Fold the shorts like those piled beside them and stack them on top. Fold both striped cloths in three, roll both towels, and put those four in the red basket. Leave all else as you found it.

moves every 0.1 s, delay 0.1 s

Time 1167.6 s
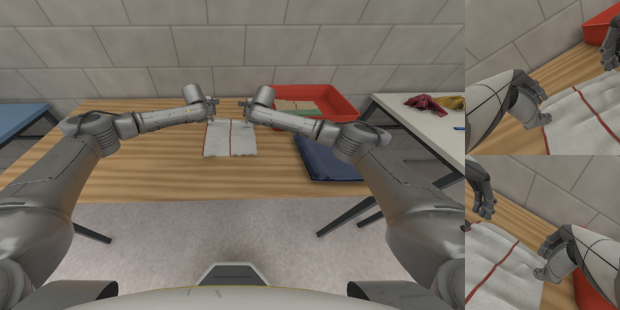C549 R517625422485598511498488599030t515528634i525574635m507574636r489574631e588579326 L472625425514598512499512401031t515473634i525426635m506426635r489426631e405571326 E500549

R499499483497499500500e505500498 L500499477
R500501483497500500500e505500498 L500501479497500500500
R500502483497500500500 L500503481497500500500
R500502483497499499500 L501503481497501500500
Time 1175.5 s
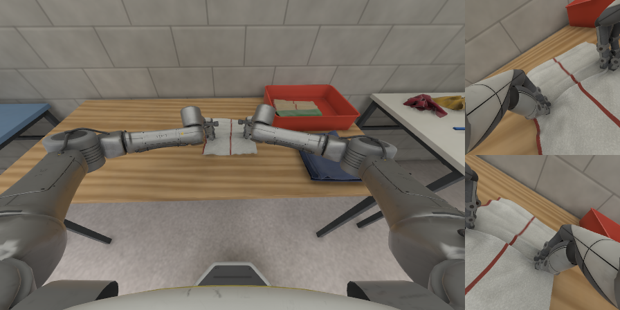C549 R517640405486599502497498600000t517542635i526554636m505553634r489552631e594587321 L472640402514599502497502400000t517457635i525447635m509446636r489448631e395580319 E500549

R500494499t505539480 L501496499t505461480
R500493499t505539480 L500493499t505461480
R500492499t505538480 L500492499t505461481
R501492499t505538481 L500492499t504467485i495517492m497510495
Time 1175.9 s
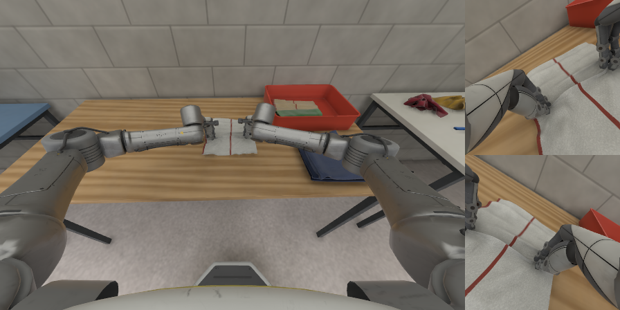C549 R517639405486599501497498600000t517543635i526554636m505553634r489552631e595585321 L472639401514599501497502400000t517457635i525447635m509446636r489448631e395579319 E500549

R501490499501500500500t505538481 L500491500501500500500t503476491i497512495m497508497
R501489499502500500500t505538481 L500488501502500500500t502479493i497511496m497507497
R500488499502500500500t505538481 L500487501502500500500t502479493
R500487499502500500500t505538481 L500487501502500500500t503478493
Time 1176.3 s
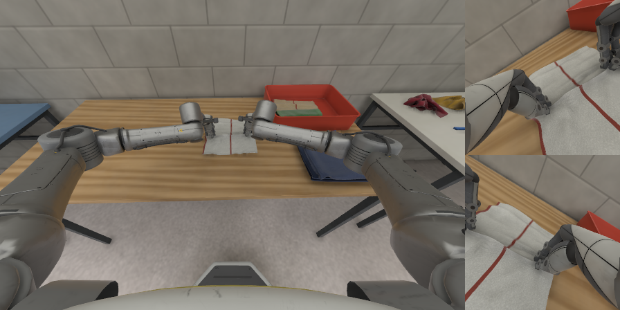C549 R517635405486599503497497600000t517543635i526554636m505553634r489552631e596584321 L472635402514599503497503400000t517457636i527447635m507446636r489448631e394577319 E500549

R500487500502500500500t505538481 L500487501503500500500t503478492e500493502
R500487500503500500500t505538481 L500487501503499500500t503478492
R500487499503501500500t505538481 L500487501502499500500t503478492
R500488499502501500500t505538481 L500488500502500500500t503479492
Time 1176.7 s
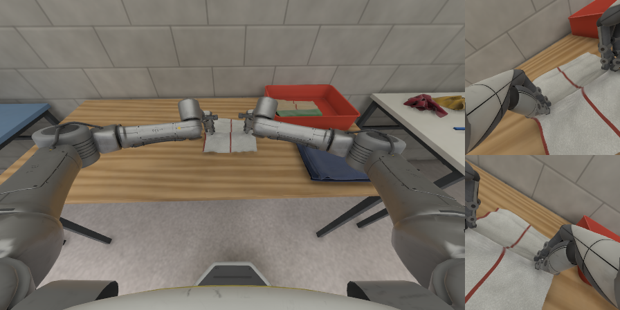C549 R517630405486599506497493600000t517543635i526554636m505553634r489552631e597582321 L472630403514599506498507400000t517457636i526447635m506446636r489448631e393575319 E500549

R500488499502500500500t505538481 L500487501503500500500t503479492
R500488499502500500500t505538481 L500488501t503478492
R500491499502500500500t505538481 Lt503478492
Rt505538481 L501497499501500500500t503478492
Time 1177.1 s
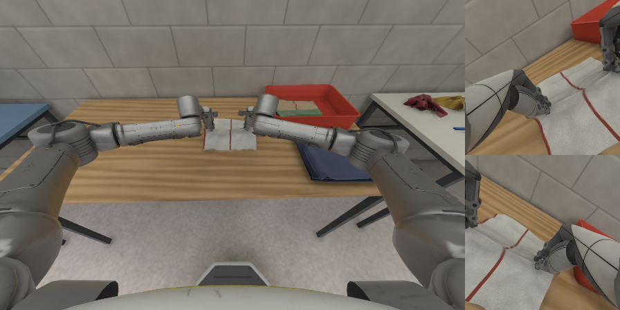C549 R517626405486599509498491600000t517543635i526554636m505553634r489552631e597581321 L472626404514599510498510401000t517457636i526447635m506446636r489448631e393573319 E500549

Rt505538481 L500499499t503478492
Rt505538481 Lt503478492
Rt505538481 Lt503478492
Rt505538481 Lt503478492
R500496500t505538481 L500496500t503478492
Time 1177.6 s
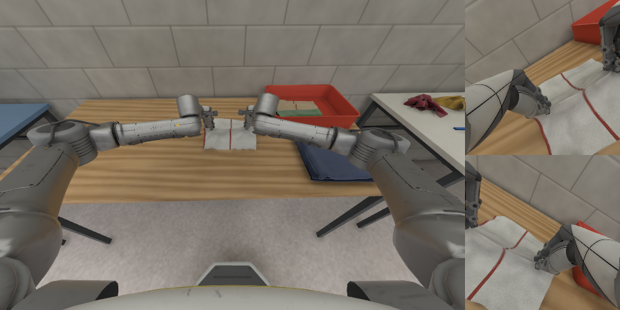C549 R517625405486599510498490599000t517543635i526554636m505553634r489552631e598581321 L472625404514598510498511401000t517457636i526447635m506446636r489448631e392573319 E500549

R500489501501500501500t505538481 L500489501501500500500t503478492
R500483502503501501500t505538481 L500483503502499500500t503478492
R501482502503501500500t505538481e500491503 L500481503503499500500t503478492
R501482502502500500500t505538481 L501482503503500500500t503478492
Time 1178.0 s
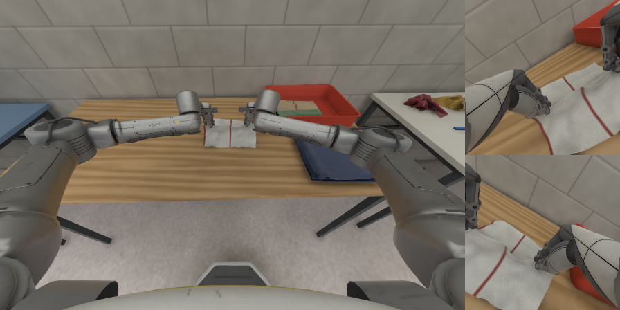C549 R517620406485598512498487599000t517543635i526554636m505553634r489552631e598580322 L472621405514598512499512401000t517457636i526447635m506446636r489448631e392572319 E500549

R500482502502500500500t505538481 L501482503503500500500t503478492
R500482503503500500500t505538481 L500482503t503478492
R500482502503501500500t505538481 L500482503502499500500t503478492
R500482502503501500500t505538481 L500482503503500500500t503478492e502491503
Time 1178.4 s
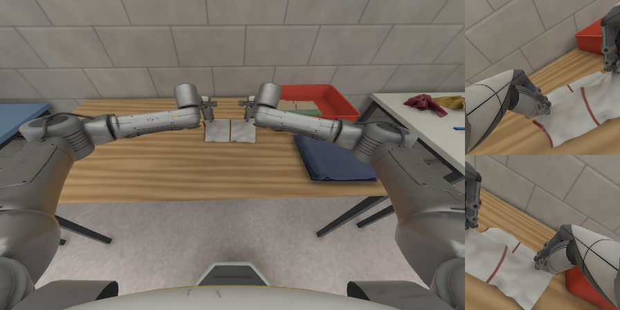C549 R517614408486598516498484599000t517543635i526554636m505553634r489552631e598576323 L472614407514598515499516401000t517457636i526447635m506446636r489448631e392569320 E500549

R500482502t505538481 L500482503503500500500t503478492
R501482503502500500500t505538481 L500482503503500500500t503478492
R500482503503500500500t505538481 L500482503502499500500t503478492
R500481502503500500500t505538481 L500480503502499500500t503478492
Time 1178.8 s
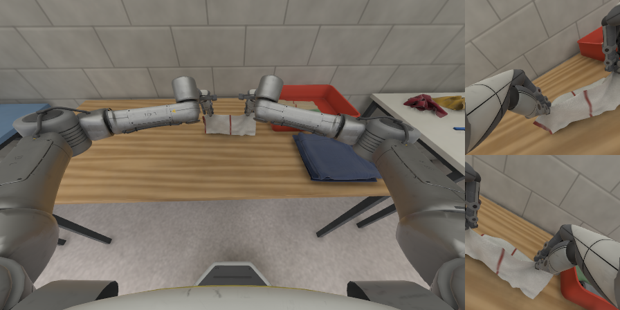C549 R517607410486597519499481598000t517543635i526554636m505553634r489552631e598573323 L472607409514597519499520402000t517457636i526448635m506446636r489448631e392565321 E500549

R500478500503501500500t505538481 L500477502503500500500t503478492
R500475500503501500500t505538481e500487503 L500476500503500500500t503478492
R500474500503500500500t505538481 L500475500503500500500t503478492
R500474500503500500500t505538481 L501474500503499500500t503478492e501486502
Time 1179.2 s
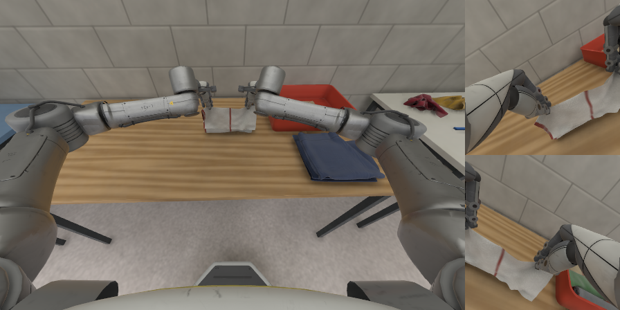C549 R517597410486596523500477597000t517543635i526554636m505553634r489552631e598569324 L472598410514596523500523403000t517457636i526448635m506446636r489448631e392562321 E500549

R501475500t505538481 L501475501503499500500t503478492
R501475500502501500500t505538481 L500475501503500500500t503478492
R500475500503500500500t505538481 L500475500503500500500t503478492
R499475500503500500500t505538481 L500475500503500500500t503478492
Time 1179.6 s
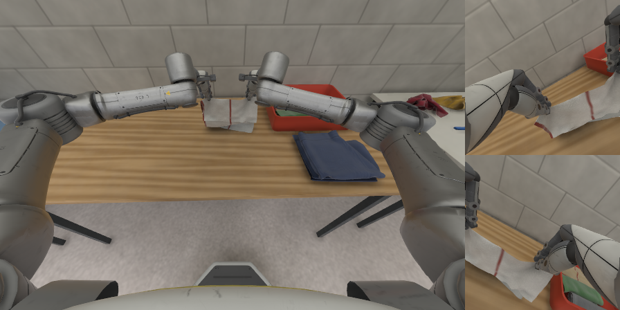C549 R517587411486595526500473596000t517543635i526554636m505553634r489552631e599564325 L472587411514595527500527404000t517457636i526448635m506446636r489448631e391556321 E500549

R500476500503500500500t505538481 L500475500503499500500t503478492
R500475500503501501500t505538481 L500475500503499500500t503478492
R500475500503501500500t505538481 L501475500503500500500t503478492
R500475499503500500500t505538481e498488502 L501475500503500500500t503478492
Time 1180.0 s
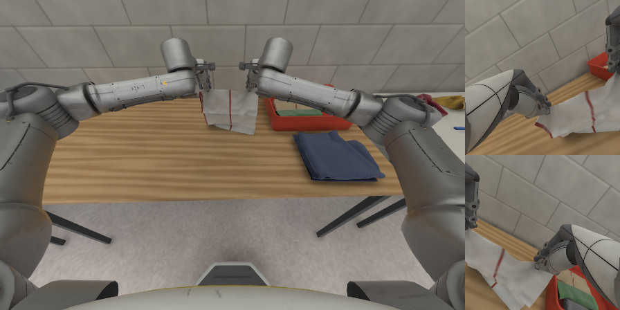C549 R517577412485594530501469595000t517543635i526554636m505553634r489552631e599560326 L472577412514594531501531405000t517457636i526448635m506446636r489448631e392552322 E500549

R500476498503500500500t505538481e500486501 L500477498t503478492
R501477497503500500500t505538481 L500477496502499499500t503478492e500489500
R501478496502501500500t505538481 L500477496503500499500t503478492e499489499
R500477496502501500500t505538481 L500477496503500500500t503478492
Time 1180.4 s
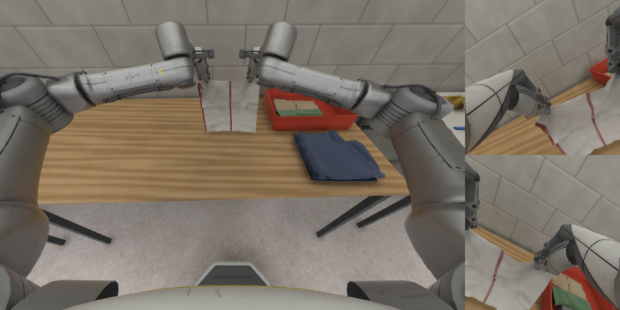C549 R517568412486593534501466594000t517543635i526554636m505553634r489552631e599555326 L472568411514593534502534406000t517458636i526448635m506446636r489448631e392548321 E500549

R499478496503500500500t505538481 L500478496503500500500t503478492
R500477496503500500500t505538481 L500478496t503478492
R501478496502500500500t505538481 L500478496502499500500t503478492
R500478496502500500500t505538481 L501477496503499500500t503478492
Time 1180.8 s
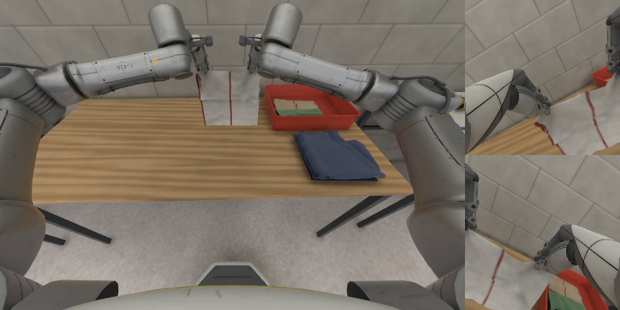C549 R517558411486592537502462593000t517543635i526554636m505553634r489552631e599550326 L472559410514592537502537407000t517458636i526448635m506446636r489448631e391543321 E500549

R500477496503500500500t505538481 L501477496503500500500t503478492
R500479495t505538481 L500480496502500500500t503478492
R501483495502501500500t505538481 L500483495502500500500t503478492
R500486496t505538481 L500486495t503478492
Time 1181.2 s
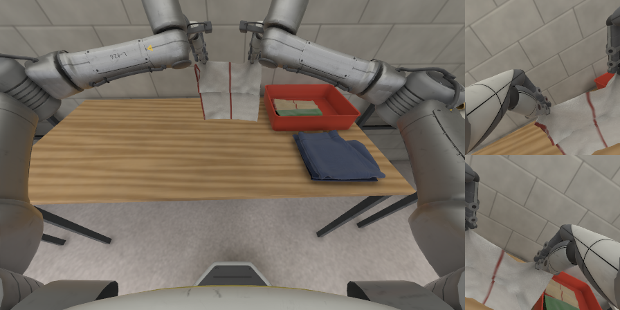C549 R517550409486591540502460592000t517543635i526554636m505553634r489552631e598546326 L472550409514590540503540409000t517458636i526448635m506446636r489448631e391539321 E500549

R500487496t505538481 L500487496501499500500t503478492
R500490496501500501500t505538481 L500489497501499500500t503478492
Rt505538481 L501494497501500500500t503478492
Rt505538481 Lt503478492
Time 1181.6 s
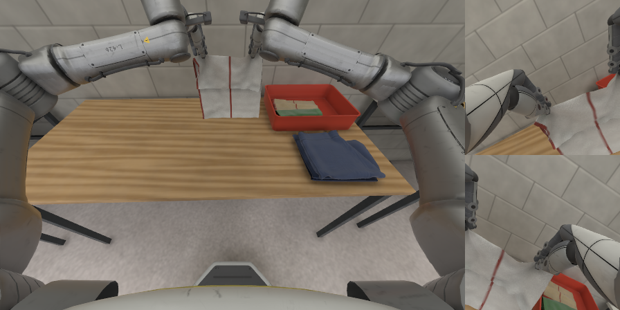C549 R517546408486590542503458591000t517543635i526554636m505553634r489552631e598544326 L472546408514590542503542409000t517458636i526448635m506446636r489448631e391537321 E500549

R500499499t505538481 Lt503478492
Rt505538481 Lt503478492
Rt505538481 Lt503478492
Rt505538481 Lt503478492
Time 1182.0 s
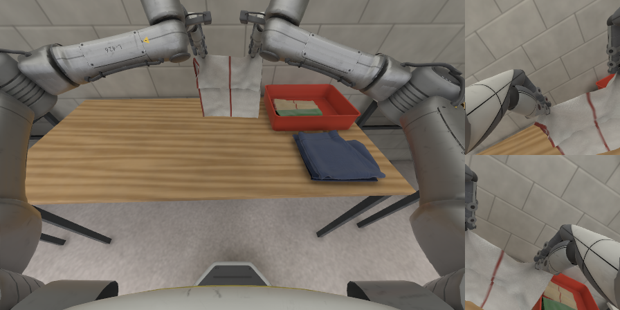C549 R517546408485590542503458591000t517543635i526554636m505553634r489552631e598544326 L472546408514590542503542409000t517458636i526448635m506446636r489448631e391537320 E500549

Rt505538481 Lt503478492
Rt505538481 Lt503478492
Rt505538481 Lt503478492
Rt505538481 Lt503478492
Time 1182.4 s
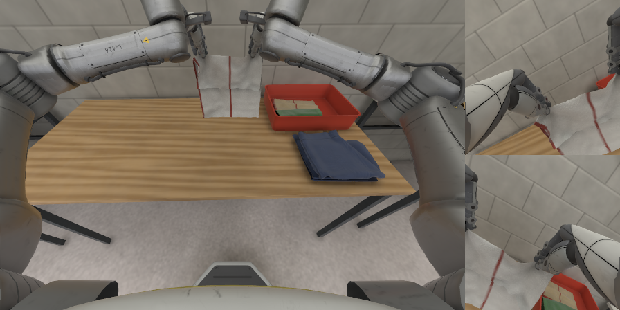C549 R517546408485590542503458591000t517543635i526554636m505553634r489552631e598544326 L472546408514590542503542409000t517458636i526448635m506446636r489448631e391537320 E500549

Rt505538481 Lt503478492
Rt505538481 Lt503478492
Rt505538481 Lt503478492
Rt505538481 Lt503478492
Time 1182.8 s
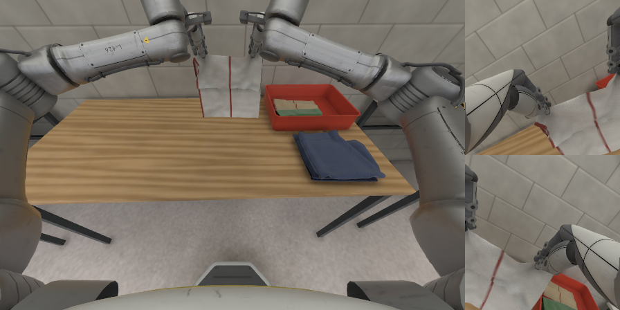C549 R517546408485590542503458591000t517543635i526554636m505553634r489552631e598544326 L472546408514590542503542409000t517458636i526448635m506446636r489448631e391537320 E500549

Rt505538481 Lt503478492
Rt505538481 Lt503478492
Rt505538481 Lt503478492
Rt505538481 Lt503478492
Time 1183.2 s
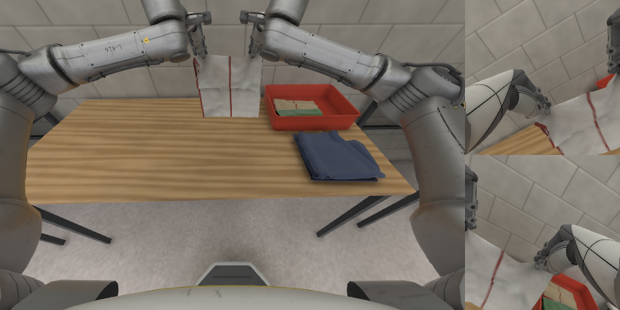C549 R517546408485590542503458591000t517543635i526554636m505553634r489552631e598544326 L472546408514590542503542409000t517458636i526448635m506446636r489448631e391537320 E500549

Rt505538481 Lt503478492
Rt505538481 Lt503478492
Rt505538481 Lt503478492
R500498500t505538481 L500498500t503478492
R500496503501500500500t505538481 L500495503t503478492e503498502
R500493506t505538481 L500493506501500500500t503478492e504495502
R501492507501500500500t505538481 L500492507502500500500t503478492
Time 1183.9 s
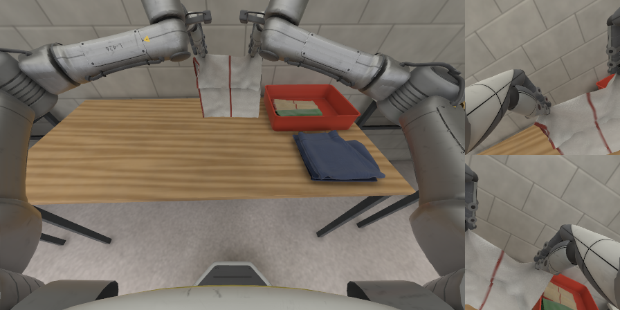C549 R517545410486589542503458591000t517543635i526554636m505553634r489552631e598545326 L472545409514590542503542409000t517458636i526448635m506446636r489448631e392537321 E500549

R500492507502500500500t505538481 L500492507t503478492
R500491507t505538481 L500492508501500500500t503478492
R500491508t505538481 L500492508502500500500t503478492
R500491508502500500500t505538481 L500492507t503478492
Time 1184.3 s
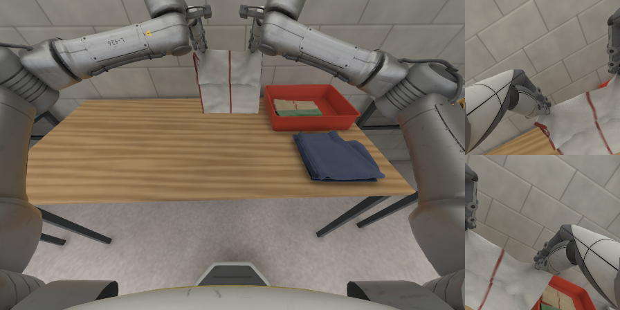C549 R517542413486589544503456590000t517543635i526554636m505553634r489552631e596543327 L472543413514589544503544410000t517458636i526448635m506446636r489448631e393535321 E500549

R500493506t505538481 L500492506t503478492
R500496502t505538481 L501495503501499500500t503478492
R501498500t505538481 L501497500t503478492
Rt505538481 Lt503478492
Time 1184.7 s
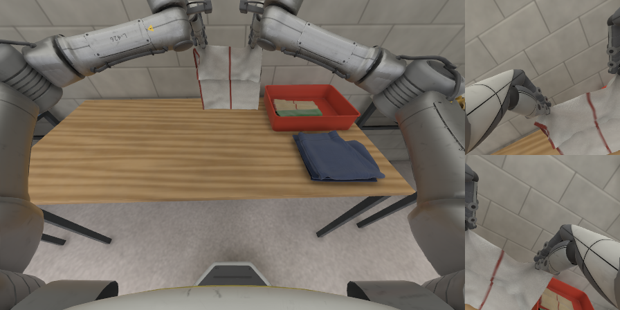C549 R517540416486588545503455589000t517543635i526554636m505553634r489552631e595542327 L472540416514588545504545411000t517458636i526448635m506446636r489448631e395535322 E500549

Rt505538481 Lt503478492
Rt505538481 Lt503478492
Rt505538481 Lt503478492
Rt505538481 Lt503478492
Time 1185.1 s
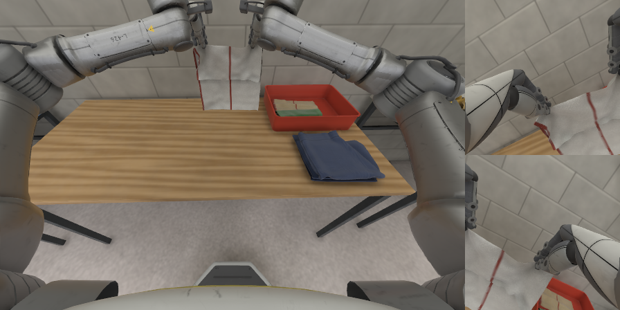C549 R517540416486588545503455589000t517543635i526554636m505553634r489552631e595542327 L472540416513588545504545411000t517458636i526448635m506446636r489448631e395535322 E500549

Rt505538481 Lt503478492
Rt505538481 Lt503478492 B501498500
Rt505538481 Lt503478492 B503492500
Rt505538481 Lt503478492 B506484500
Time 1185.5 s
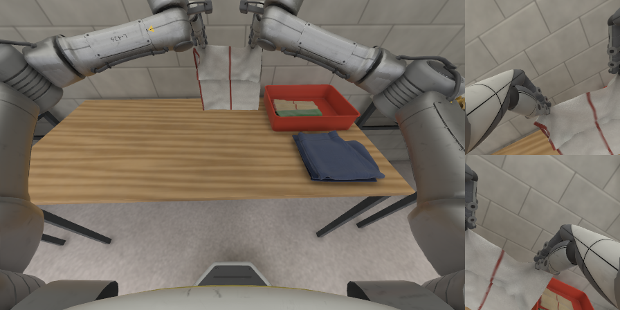C549 R517540416486588545503455589000t517543635i526554636m505553634r489552631e595542327 L472540416514588545504545411000t517458636i526448635m506446636r489448631e395535322 E500549

Rt505538481 Lt503478492 B510475500
Rt505538481 Lt503478492 B513466500
Rt505538481 Lt503478492 B516458500
Rt505538481 Lt503478492 B519451499
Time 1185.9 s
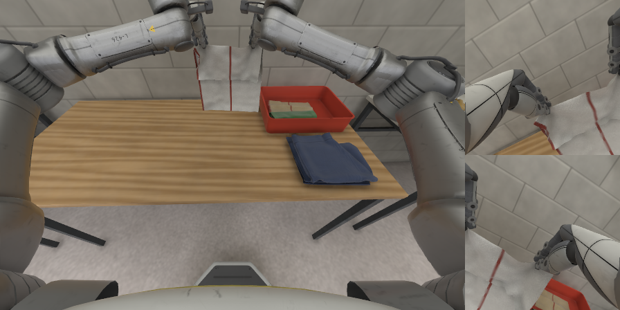C549 R518540416486588545503455589000t517543635i526554636m505553634r489552631e594542327 L473540416514588545504545411000t517458636i526448635m506446636r489448631e394535322 E500549

Rt505538481 Lt503478492 B522445499
Rt505538481 Lt503478492 B523440500
Rt505538481 Lt503478492 B525436500
Rt505538481 Lt503478492 B526434499
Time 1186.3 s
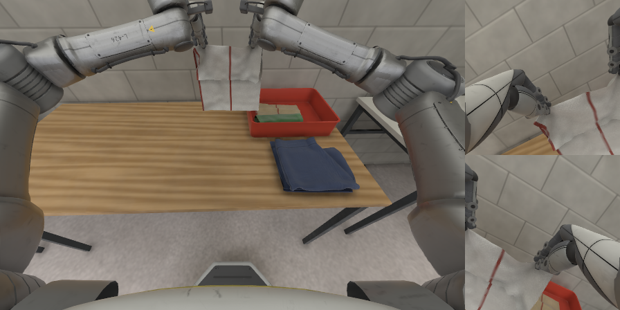C549 R517540416486588545503455589000t517543635i526554636m505553634r489552631e592542326 L472540416514588545504545411000t517458636i526448635m506446636r489448631e392535321 E500549

Rt505538481 Lt503478492 B527432499
Rt505538481 Lt503478492 B526432499
Rt505538481 Lt503478492 B526432499
Rt505538481 Lt503478492 B525434500
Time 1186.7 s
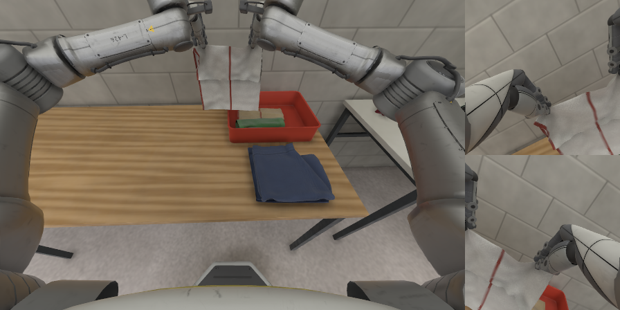C549 R517540416486588545503455589000t517543635i526554636m505553634r489552631e591542326 L472540416513588545504545411000t517458636i526448635m506446636r489448631e391535321 E500549

Rt505538481 Lt503478492 B524439500
Rt505538481 Lt503478492 B523443499
Rt505538481 Lt503478492 B520448499
Rt505538481 Lt503478492 B517455500
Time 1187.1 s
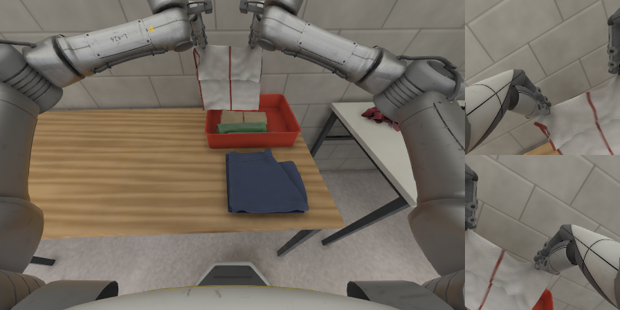C549 R517540416486588545503455589000t517543635i526554636m505553634r489552631e592542326 L472540416513588545504545411000t517458636i526448635m506446636r489448631e392535321 E500549

Rt505538481 Lt503478492 B515462500
Rt505538481 Lt503478492 B512470500
Rt505538481 Lt503478492 B508478500
Rt505538481 Lt503478492 B505488500
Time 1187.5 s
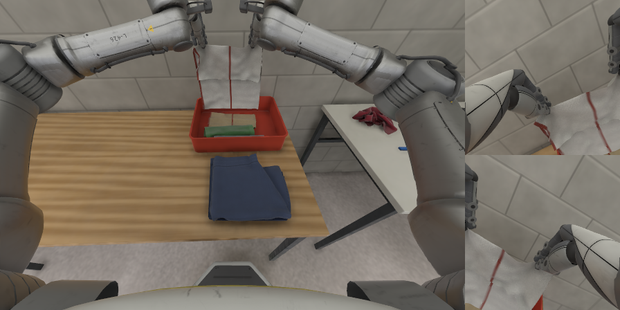C549 R517540416485588545503455589000t517543635i526554636m505553634r489552631e593542327 L472540416513588545504545411000t517458636i526448635m506446636r489448631e393535321 E500549

Rt505538481 Lt503478492
Rt505538481 Lt503478492
Rt505538481 Lt503478492
R500499499500501500500t505538481 Lt503478492
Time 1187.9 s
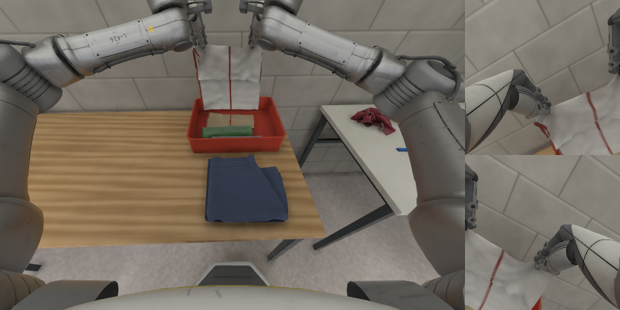C549 R517540416486588545502455589000t517543635i526554636m505553634r489552631e595542327 L472540416513588545504545411000t517458636i526448635m506446636r489448631e395535322 E500549

Rt505538481 Lt503478492
Rt505538481 Lt503478492
Rt505538481 Lt503478492
Rt505538481 Lt503478492
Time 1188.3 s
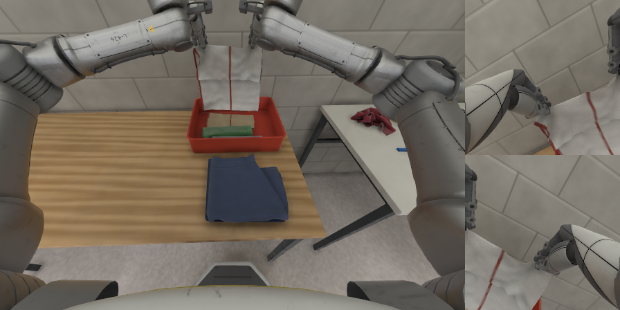C549 R517540416486588545503455589000t517543635i526554636m505553634r489552631e594542327 L472540416513588545504545411000t517458636i526448635m506446636r489448631e395535322 E500549

Rt505538481 Lt503478492
Rt505538481 Lt503478492
Rt505538481 Lt503478492
Rt505538481 Lt503478492
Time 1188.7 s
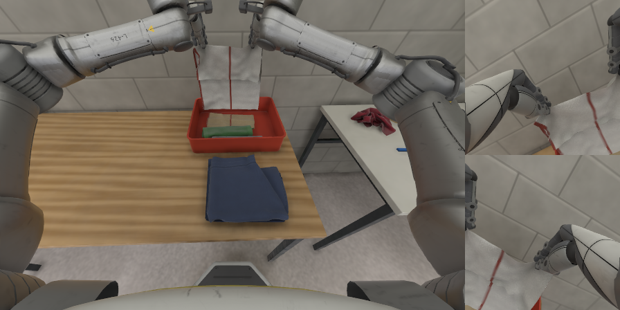C549 R517540416486588545503455589000t517543635i526554636m505553634r489552631e595542328 L472540416513588545504545411000t517458636i526448635m506446636r489448631e395535322 E500549

Rt505538481 Lt503478492
Rt505538481 Lt503478492
Rt505538481 Lt503478492
Rt505538481 Lt503478492
